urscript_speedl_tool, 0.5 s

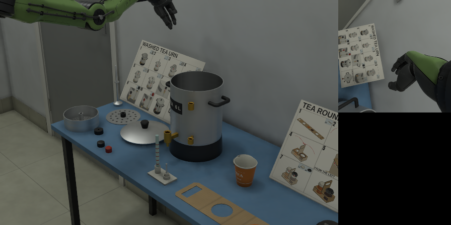R 2 576 1946, 46 88 -9, 18 0 98, 32, tips 15 23 124, 24 70 125, 6 70 125, -10 40 66. Base. Camera 1026, 0 44 90, 100 1 0

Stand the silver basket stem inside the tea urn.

speedl(in_tool([0.000, 0.000, 0.000, 0.00, 0.00, 0.00]), a=5)
rq_move(170)
set_thumb([0.000, 0.000, 0.000])
set_index([0.000, 0.000, 0.000])
set_middle([0.000, 0.000, 0.000])
set_ring([0.000, 0.000, 0.000])
set_base([0.000, 0.000, 0.495])
